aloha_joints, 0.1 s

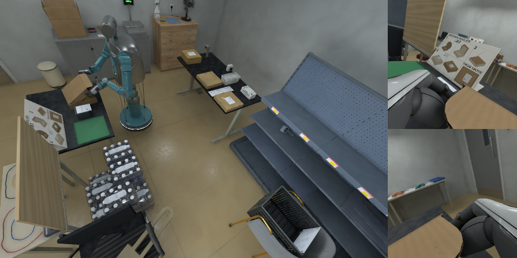R joints 19 37 -56 112 -33 -59 146, 492 -139 891, 65 56 -51, 68 -74 5, 3, tips 19 42 123, 22 61 127, 9 60 127. L joints 12 23 -56 112 -47 -79 146, 456 116 889, 78 -37 -51, -45 -89 -3, 3, tips 18 -41 123, 22 -60 127, 4 -57 126. Torso joints 351. Base. Camera 312 1677 2104, -42 -46 -78, -85 50 16
[0.212, 0.397, -0.982, 1.962, -0.816, -1.373, 2.556, 0.03, 0.018, -0.041, 0.123, 0.022, -0.060, 0.127, 0.004, -0.057, 0.126, 0.332, 0.646, -0.977, 1.963, -0.575, -1.031, 2.543, 0.04, 0.019, 0.042, 0.123, 0.022, 0.061, 0.127, 0.009, 0.060, 0.127, 0.351, 0.000, 0.000, 0.000]

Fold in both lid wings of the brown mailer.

[0.218, 0.452, -1.003, 1.960, -0.741, -1.272, 2.567, 0.00, 0.020, -0.074, 0.105, 0.019, -0.027, 0.110, 0.005, -0.042, 0.119, 0.339, 0.695, -0.994, 1.933, -0.509, -0.884, 2.543, 0.00, 0.021, 0.079, 0.103, 0.019, 0.029, 0.112, 0.006, 0.037, 0.116, 0.350, 0.000, 0.000, 0.000]
